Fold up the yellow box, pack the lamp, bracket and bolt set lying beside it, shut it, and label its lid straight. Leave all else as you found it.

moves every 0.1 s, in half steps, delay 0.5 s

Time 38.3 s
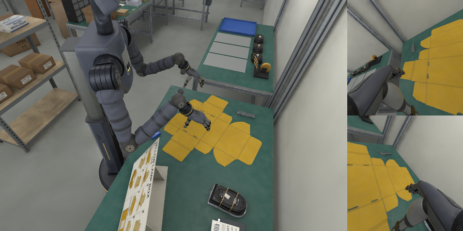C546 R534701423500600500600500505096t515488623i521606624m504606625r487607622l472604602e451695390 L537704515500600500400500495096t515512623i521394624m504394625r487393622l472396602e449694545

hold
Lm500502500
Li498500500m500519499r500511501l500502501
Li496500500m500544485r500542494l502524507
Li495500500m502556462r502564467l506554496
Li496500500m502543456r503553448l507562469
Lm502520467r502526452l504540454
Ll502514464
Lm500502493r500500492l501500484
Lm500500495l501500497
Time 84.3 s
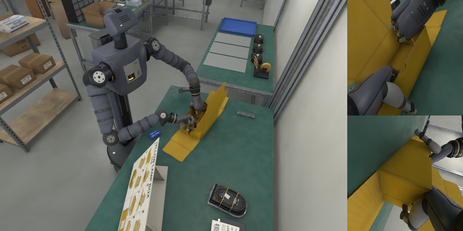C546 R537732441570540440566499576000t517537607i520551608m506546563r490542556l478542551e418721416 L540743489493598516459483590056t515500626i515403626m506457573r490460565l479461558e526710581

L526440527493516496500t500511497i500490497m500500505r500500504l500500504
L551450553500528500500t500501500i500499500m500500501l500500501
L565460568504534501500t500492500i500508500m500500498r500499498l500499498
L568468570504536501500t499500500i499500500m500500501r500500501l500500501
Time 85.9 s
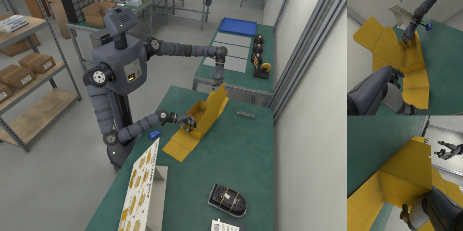C546 R537732441569540440565499576000t517537607i520551608m506546563r490542556l478542551e419720416 L576709527502600506523494597057t515502624i515404626m506457574r490460566l478460559e532686599

L549574548504514499500
L538580536
L522554520
hold
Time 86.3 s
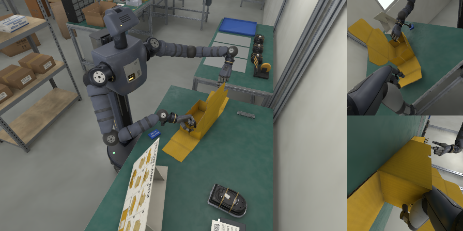C546 R537732442569540440565499576000t517537607i520551608m506546563r490542556l478542551e419720416 L592715543504600507548492587057t515502624i515404626m506457574r490460566l478460559e537684591

L503502500
hold
hold
hold
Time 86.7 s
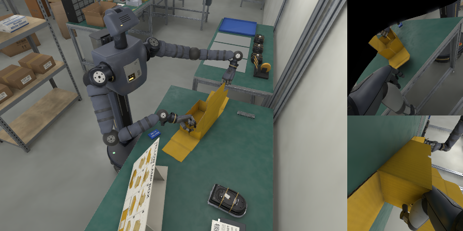C546 R537732442569540440565499576000t517537607i520551608m506546563r490542556l478542551e419720416 L602730553505600507558491581057t515502624i515404626m506457574r490460566l478460559e541682581

L503502497
L504502496
L504502496
hold
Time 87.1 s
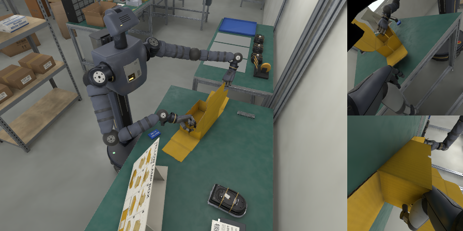C546 R537732442569540440565499576000t517537607i520551608m506546563r490542556l478542551e419720416 L603733555506599508557490581057t515502624i515404626m506457574r490460566l478460559e542683580

hold
hold
L501502499t500504500i501494498m500499505r500500501
Lt500515496i502484493m498489522r499500513l501502507
Lt500525490i504475488m497454540r496477541l499495529
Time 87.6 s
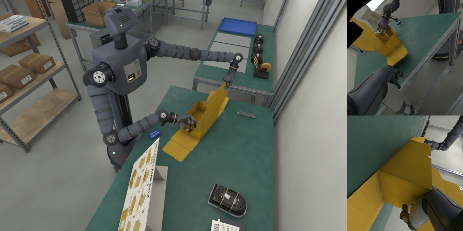C546 R537732442569540440565499576000t517537607i520551608m506546563r490542556l478542551e419720416 L604733554506599508557490581057t515502624i515404626m506457574r490460566l478460559e542682579

Lt501527485i505476486m497422530r494437546l495461545
Lt501520487m497424511r497413524l489421524
Lt499511490i502490492m502452493r499436503l491423500
Lt500505494i501494495m501482493r503470492l497452483
Lt500502497r502487493l501486488
L503506497t500498502i500501502m500501503r501495498l501495495
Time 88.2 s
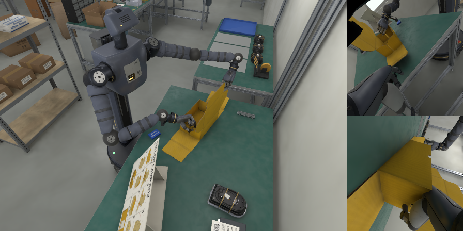C546 R537732442569540440565499576000t517537607i520551608m506546563r490542556l478542551e419720416 L604733554506599508557490581082t515515621i517390620m505446597r490459582l480462568e542682579

L502530493t500496503i500501501m500501500r500497499
L502554487500502500500t500497503i500503503m500503503r500502503l501499499
L500562480t500498502i500501501m500501501r500503503
L495554474499502501500t500495504i500503502m500502502r500503503l501502502
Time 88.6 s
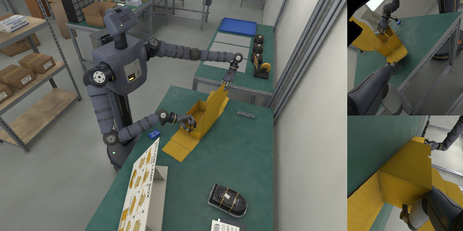C546 R537732442569540440565499576000t517537607i520551608m506546563r490542556l478542551e419720416 L604733554506599508557490581096t515536607i521372608m504371609r486378609l469382591e542682579

L482536464494502506500t500497503i500504503m500504503
L471518456490500507500t500498501i500502501m500502500r500502502l500502502
L467510451490500507500t500501500i500502502m500503503l500501501
L468508453491500506500t500501499i501500500m501500500
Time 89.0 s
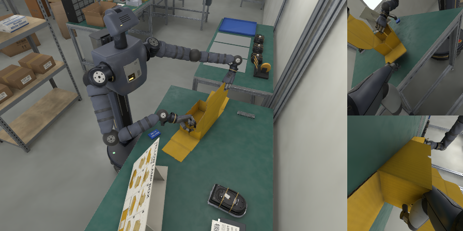C546 R537732442569540440566499576000t517537607i520551608m506546563r490542556l478542551e419720416 L603739553506599508558490581096t515533609i521372609m504372609r487372607l470378587e542684577

L472506457t500495503i500503502m500501501r500501500
L477502464497500503500t500493504i500504502m500502501r500502501l501501501e490514515
L481494471497500503500t500489506i500506503m500503501
L483488474496500504500t500494503i500503502r500503502l501502502
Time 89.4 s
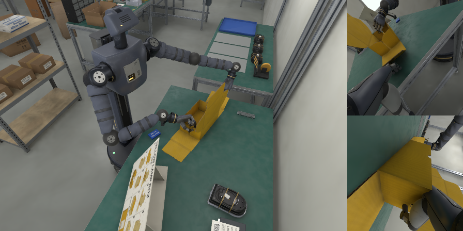C546 R537732442569540440565499576000t517537607i520551608m506546563r490542556l478542551e419720416 L600747545503600504559495581096t515530612i521376612m504375613r488375610l471380590e540689575

L488486479493500507500t500493503i500504502m500503501
L490486481489500508500t500497501i500502501r500504503l500504503
R499522493493502493500 L492484483487500510500t500495502i500504502m500500501l500503503
L490484484487502510500t500498501i500502502r500504503l500503503
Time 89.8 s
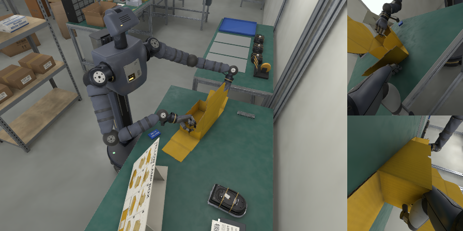C546 R537732442569540440565499576000t517537607i520551608m506546563r490542556l478542551e419721416 L593748536500600500559500581096t515527614i521378613m504377614r488377611l471381590e537694578

L492486486487502510500t500495502i500503502m501499501r500503502l500503502
L492488486486500511500t500498501i500502502m501499501r500503502l500503503
L492488483484500512500t500495502i500504502m501500501r500503502l500503502
L492490483483502511500t500498501m501500501r500503502l500502502
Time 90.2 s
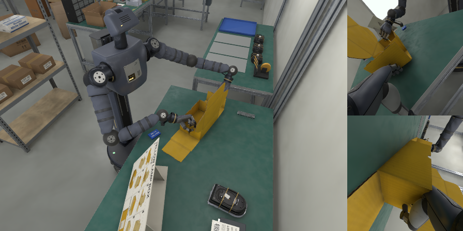C546 R537732442569540440565499576000t517537607i520551608m506546563r490542556l478542551e419721416 L590745532496600494558507581096t515518618i521383616m504384616r488380614l472384593e537695579

L492488486483502511500t500495501i500504502m501500501r500503502l500503502
L490488484484500512500t500499500i500502501
L492490483484500512500t500495501i500504502m500501501r500502501l500503502
L490492484484502512500t500499500i500502501m500500501r500502501
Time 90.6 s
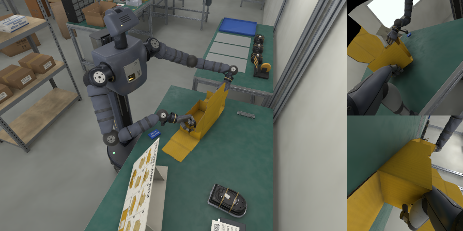C546 R537732442569540440565499576000t517537607i520551608m506546563r490542556l478542551e418721416 L588741529488598483557520580096t515513620i521386618m503386618r488385617l472388596e537696577

R500522494 L489490483484500512500t500496501i500503502m500500501r500502501
L490490481484500512500t500500501i500501501m500499501r500502501l500502501
L490492481483500511500t500496501i500503502m500500501l500502501
L492492483484500510500t500495501i500504501m500501501r500502501l500502501
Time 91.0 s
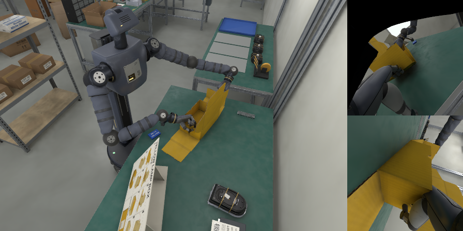C546 R537732441570540440566499576000t517537607i520551608m506546563r490542556l478542551e418721416 L585738526479593471554536576096t515509622i521390620m504389620r488388619l472391599e537696575

L495496489493500507500t500494501i500504502m500501501r500502501l500501501
Lt500495501i500503501m500501501r500502501l500501501
Lt500492503i500507504m500505503r500506500l500504503
hold
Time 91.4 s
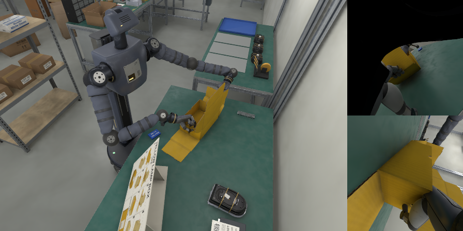C546 R537732441570540440565499576000t517537607i520551608m506546563r490542556l478542551e418721416 L582736522471587460551550570096t515506622i521393622m504392622r488391620l472393600e537698572

Lt500493503i500508503m500505502r500505500l500504503
hold
Lt500511498i500496498m500500499
L500502497i500495498m500498499
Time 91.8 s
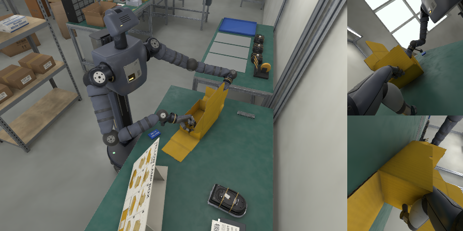C546 R537732441570540440565499576000t517537607i520551608m506546563r490542556l478542551e418721416 L581734520466582453548557566090t515501624i521397624m504394623r488393621l472395602e537699571

hold
Lm500497500
hold
Li501498500
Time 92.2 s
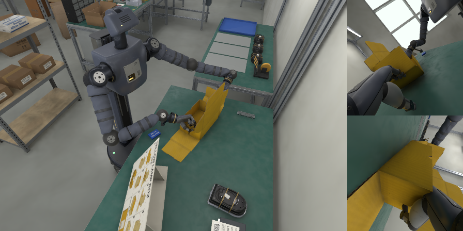C546 R537732442570540440566499576000t517537607i520551608m506546563r490542556l478542551e418721416 L581734520466582454548557567075t515494627i521405627m504402626r488399621l472400605e537699571

Li500499500m500498500e503494506
Le505488511
Le505484514
Le505484514
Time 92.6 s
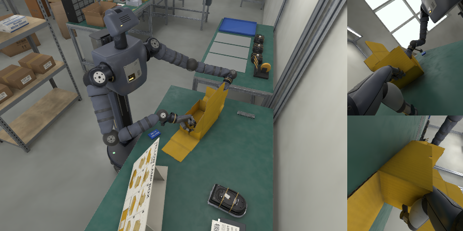C546 R537732442570540440566499576000t517537607i520551608m506546563r490542556l478542551e418721416 L581734520466582454548557567090t515506624i521401626m504401625r488400622l472400605e537699571

Le505484511
Le507482510
Le507482510
Le506482509
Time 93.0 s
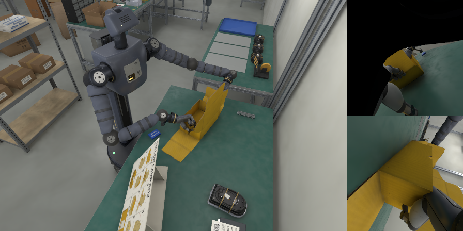C546 R537732442570540440565499576000t517537607i520551608m506546563r490542556l478542551e418721416 L581734520466582454548557567091t515506624i521400626m504400625r488400622l472400605e537697572

Le507482507
Le506482506
hold
hold
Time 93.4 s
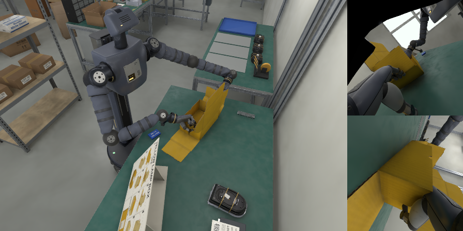C546 R537732442570540440566499576000t517537607i520551608m506546563r490542556l478542551e418721416 L581734520466582454548557567091t515506624i521400626m504400625r488400622l472400605e539693575

hold
Rt502512493i502489493r500501500 L493496487491502506500t500498500i500501500m500500499r499503500
Rt503517489i503484488m500499501l500499501 L486490477483502511500t500490502i500504501m500502500r499505500l501504502
Rt503518488 L484490471483500514500t500479502i500510502m500506501
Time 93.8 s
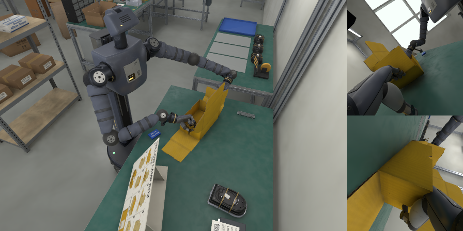C546 R537732442569540440566499576000t517537607i520551608m506546563r490542556l478542551e418721416 L581734520466582454548557567091t515506624i521400626m504400625r488400622l472400605e540689576

Rt503519488i504483487 L485492473484500512500t500476501i500512502m500506501r500504500l501505502
Rl501500500 L484494471487502510500t501472498i500514501m500507500l500503501
Rm500501499 L482496470489502508500t501481497i500511499m500505499r500504500l500503501
L482498470493500507500t501483495i500514497m500510499r500504500l500502501
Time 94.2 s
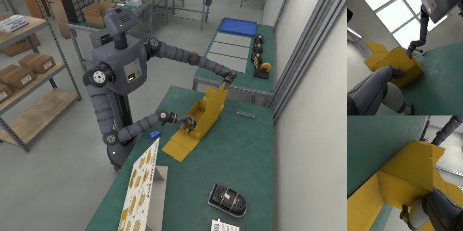C546 R537732442570540440565499576000t517537607i520551608m506546563r490542556l478542551e418721416 L580734519465580451547560565090t515506624i521401626m504400625r488400622l472400605e540690576

L482498470496500504500t499519500i501496498m500503500r500507500l500505502
L479490470t499525501i501490499m500499501r500504500l500503501
L478478469t499516502i500497500m500504501r500511500l500508502
L478474469503500497500t500510500i500496500m500497501r501505500l500501500e491506525
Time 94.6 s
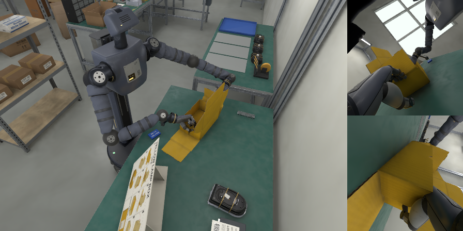C546 R537732442570540440565499576000t517537607i519551608m507545563r490543556l478541551e418721416 L576731513458570442542571556055t515481626i521413628m504409626r487405621l473405607e539693574

L479478467506500494500t500502500i500499500m500499500r500502500l500501500
L478486466509500494500i500495500r500497500
L478490466510498493500t500500499i500497500l500501500
L472506457514500492500i500495500
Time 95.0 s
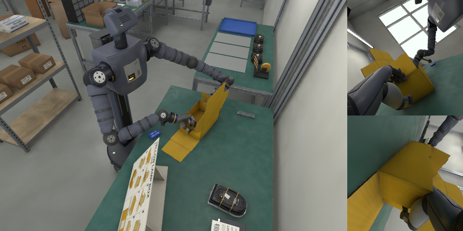C546 R537732442569540440566499575000t517537607i519551608m507546562r490543556l478542551e418721416 L571729507455566440539575553052t515484625i521417626m504416625r487411621l473410609e537696576

L468522450519502488500t500498500r500501500l500502500
R499522496 L470526449521502485500t500499500i500490500l500501500
L473528454524502482500t500498500m499490502l500501500
L477530464527500482500i500484501m499487503r500496501
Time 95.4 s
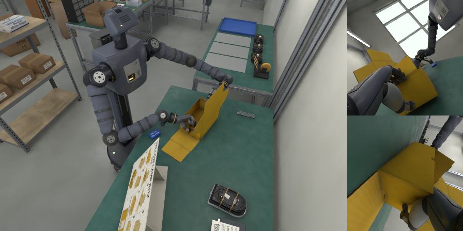C546 R537732441570539440566499576000t517537607i519551608m507545562r490543556l478542551e418721416 L567723501458569442541572556058t515492625i521419625m504418625r487416621l472412609e536696580

R503520511 L481534471529500481500t500498500r500496501l500502500e510482499
L479546470533502479500i499481501m499484504r500495502
R503520511t504521486i505482484 L479560467536502479500t500498500r499496502l500503500
L478574466536502479500t500498500i499479502m499483505
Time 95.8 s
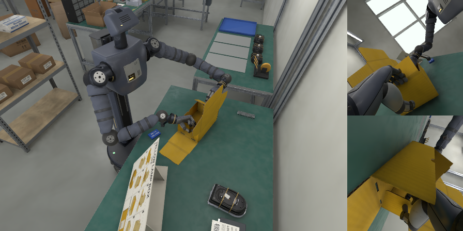C546 R537732440570537439566500575000t516536607i519551609m507545562r490543556l478542551e417721416 L563725496464579450547562564050t515490624i521426624m504425623r488420621l473414609e536695582

R503520511 L479586467539502479500t500496500i500487503m499491504r499500501l500504500
R506508492501500501500 L509508492500500503500t500499500i500490503m499491503 B500500500
R509508492 Lt500499500i500491503m499492503l500501500
Li500493501
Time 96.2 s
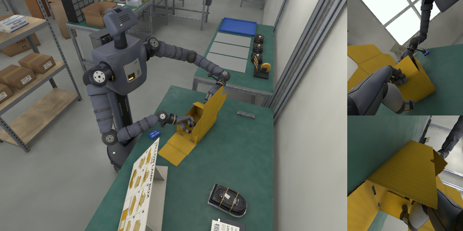C546 R537732439570537438566500575000t516535608i519551610m507545562r490543556l478542551e417721416 L562725494476590463553544573047t515489624i521427624m505426623r488421621l473416609e538689584

Rt503519489 Lm500498501l500499500
R504510501 L497514494m500497501l500499500
Li500492501
Li500491502m500495502
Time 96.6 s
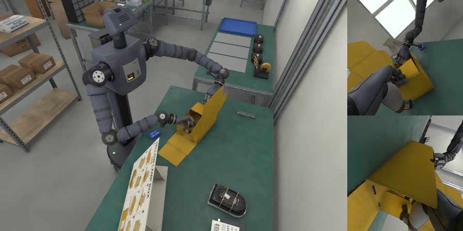C546 R537732439569538438567500575000t517536607i519551610m507545562r490543556l478542551e417721416 L562723494482594471556534576044t515486624i521427624m504425624r487422622l472420609e539687584

Li500490502
Li500488502m501494502r501499500l500499500
R504510501 L496512493496502507500t500501500i500486501m501492501r501498500l500498500
R503510500 L493506490483504517500t499500500m501494501r500499500l500499500
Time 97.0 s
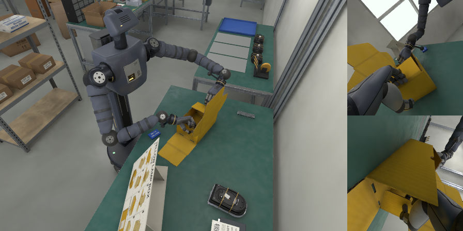C546 R537732438569537438567500574000t517536606i519551609m507545562r490543556l478542551e417721416 L563723493481593469555536575045t515486624i521427624m504424624r487421622l472419609e539688584

L490502487477504522500t500504500i500480500m500489501r500496500l500497500
L490500487478504521500t500501500i500486500m500497500r500499500l501500500
L488496481487502513500t500505500i500498500m500494500r500495500l500495500
L482498473t500505500i500504500m500496499r500496500l500497500e500502492
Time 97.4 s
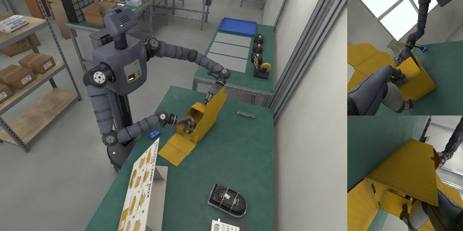C546 R537732438569537438567500574000t517535606i519551609m507545562r490543556l478542551e417721416 L563723494482593469555536576047t515486624i521426625m504423625r487421622l472419609e539687584

L478504469501500501500i500505500r500496500l500498500e503498492
L481508471503500500500t500502500i500504500m499498500l500499500
L488518481503500497500t500499500i500501500m499498500
L496528493504500496500t500493500i500501500m500501500r500503500l500502500
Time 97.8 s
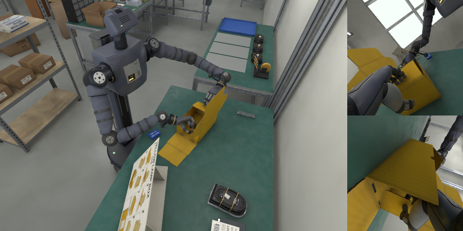C546 R537732438569537438567499574000t517536606i519551609m507545562r490543556l478542551e417721415 L561722491468584456550554567062t515488624i521409625m504414626r488418622l472416609e537692582

L500534497509500494500t500490500i500503500m500503500
L500532497511500492500
L499528496516500488500i500505500m500503500r500502500l500501500
L496528493519500488500
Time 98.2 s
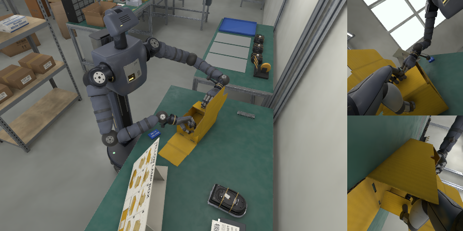C546 R537732438569537438567499574000t517536606i519551609m507545562r490543556l478542551e417721416 L556722485466583456549556567066t515493624i521413625m504410625r488414622l472413609e538693580

L496526493520500486500t501496500
L496526493521500485500t501496500i500501500
L497526491523500483500
L496526493524500482500t501493500i500503500m500503500r500503500l500503500
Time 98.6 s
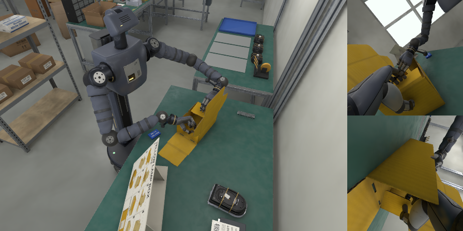C546 R537732438569537438567500574000t517536606i519551609m507545562r490543556l478542551e417721416 L556728484470587461552549570060t515488624i521414625m504412625r488416622l472415609e538694579

L499524496523500483500t500492499i500504500
L500522497521502485500t500491499i500505500m500503500
L501522499519502488500t500489499i500505500m500503500r500502500l500502500e509486486
L500522500516500488500t500489499i500505500m500504500r500503500l500502500
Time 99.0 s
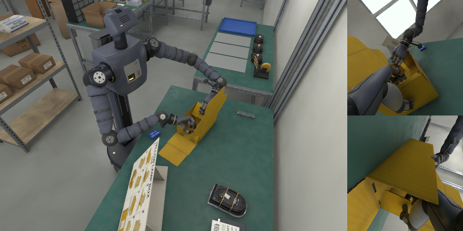C546 R537732438569537438567500574000t517536606i519551609m507545562r490543556l478542551e417721416 L555733484481595475556532576057t515487624i521416625m504414625r488418622l472416609e539691578

L503518503513500490500t501488499i500506500m500504500l500503500
L504514504509500494500t501487498i500506499m500504499r500503500l500503500
L504514504t501486498i500507499m500505499r500504500l500504500
L504512504t501486497i500507499m500505499r500504500l500504500
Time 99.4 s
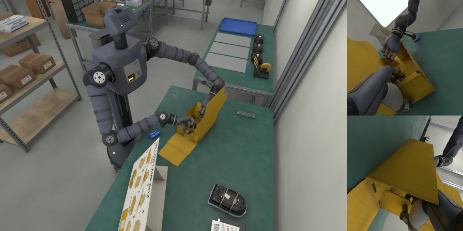C546 R537732438569537438567500574000t517536606i519551609m507545562r490543556l478542551e417721416 L555738483493599492559511580052t515485624i521419625m504416625r488420622l472418609e541689574

L506512506t501486498i500507500m500504500r500504500
L504510504t501486497i500507499m500504500r500503500l500503500
L504508504t501486497i500507499m500504500r500503500l500503500
L504506504t501485496i500507498m500505499r500504500l500504500
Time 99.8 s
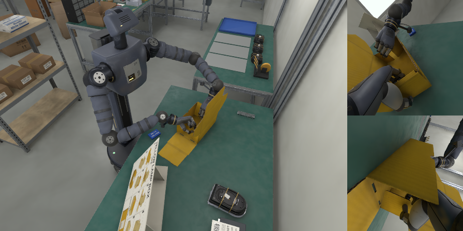C546 R537732438569537438567500574000t517536606i519551609m507545562r490543556l478542551e417721415 L556741485501600502560498580041t515478624i521425625m504421625r488423622l472421609e542687573

L503506503t501486496i500507498m500505499l500504500
L503506503t501486496i500507498m500505499r500504500l500504500
L501510501t501486496i500506499
L501516501t502486496i500506499m500503500r500503500
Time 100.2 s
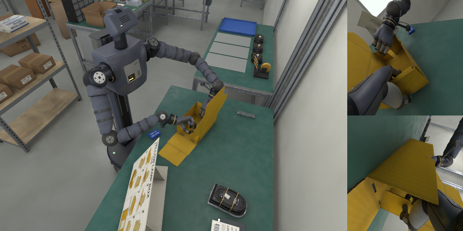C546 R537732438569537438567500574000t517536606i519551609m507545562r490543556l478542551e417721415 L557743486501600502560498580027t515471623i521431625m504426624r488428622l472425609e542687573

L501528501t502485495i499507499m500503500l500502500
L501540501501500501500t502483494i499507498m500503500r500502500l500502500
L500544503t502480492i499506498m500504499r500502500l500503500
Lt502479491i500505498r500503500l501503500
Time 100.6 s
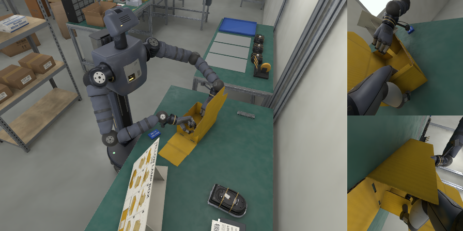C546 R537732438569537438567500574000t517536606i519551609m507545562r490543556l478542551e417721415 L558743487501600502560498580015t515465622i521437623m504432623r488432622l472430609e542687574

Lt502478491i500505499m500503500
Lt502477491m500502500
Lt502476490i500507498m500502500
L499544504t502475489i500507497
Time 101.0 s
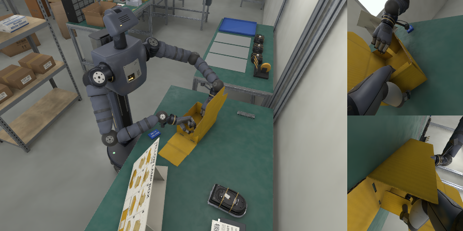C546 R537732438569537438567500574000t517536607i519550609m507545562r490543556l478542551e417721416 L558744487503600501560497580009t516463622i520442623m504436623r488435622l472433609e541688574

Rt503518490i504484486 L497552503
Rt501508496i502492494 L497560503
Rt500499500i500500501 L497568506
Rt500498500i500502501 L497568506
Rt500501500i500501500
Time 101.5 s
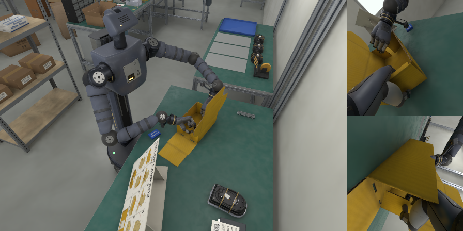C546 R536732438569537438567500574000t517536607i519550609m507545562r490543556l478542551e417721416 L559745487505600502560496580006t516462622i520443623m504440623r488438622l472436609e541688574

R510508499t500500499
R510504496t500499499i500501500
R510498496t500490499i498515499m500500502r500499502l500499502
R509492497t499488499i498513499m500499506r500500504l500499504
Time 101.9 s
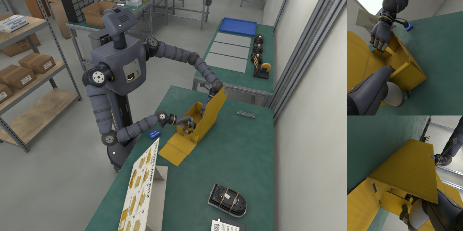C546 R536731438569537438567500574000t517535607i519550609m507545562r490543556l478542551e418721416 L559745487505600500560497580006t517463622i521444622m504441623r488438622l472436609e541688574

R509488497t500489500i498511499m500498507r500499504l500499503
R510486496t500492499m500498508r500497504l501499505
R504472499t500491499i499506500m500500506r500498504l501499504 L497550506
R494452506t500495499m500500504r500499505l501499504 L497528508
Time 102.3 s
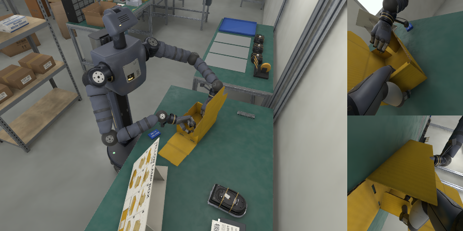C546 R536731439569537438566500575000t517533607i519552609m507545562r490543556l478542551e418721415 L559745487505600500560497580006t517463622i521444622m504441623r488438622l472436609e541689574

R483448514507502504500t500501500i500504499l500500502 L504516518
R470452518517502512500t500505500m500500501r500500502 L512508536503502506500t503474488i500510497m500503499r500501500l500501500
R459460521522504517500t500506500r500500501l500500501 L522508554503504506500i500513496r500503500l500503500e497488525
R454468522527506522500r500500501 L529506564503504506500m500506498r500505498
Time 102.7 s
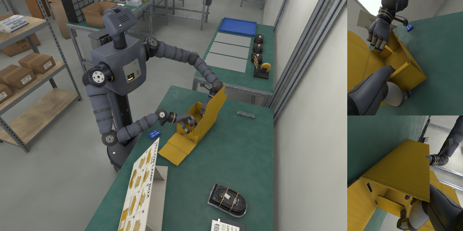C546 R536727439570537438566500575019t517521606i517565608m507543570r490541560l478540555e419720414 L559745487504600500559498580006t517463622i521444622m504441623r488438622l472436609e541689574

R454474522529506522500 L534508570503504503500
R454478519529506522500 L534506570503504503500t504475488m500507498r500506498l500502499
R450484512531506523500 L533506568503504503500
R448488506531506523500 L533506566501504504500
